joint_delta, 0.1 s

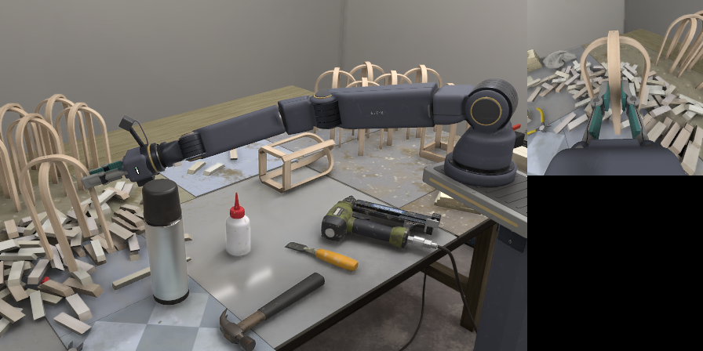R joints -31 99 81 45 24 -10 68, 551 662 229, 37 88 -28, 92 -39 0, 16. Camera -546 820 736, 80 -42 -44, -47 -88 -1

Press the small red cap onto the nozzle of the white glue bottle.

R500501502499498501500484
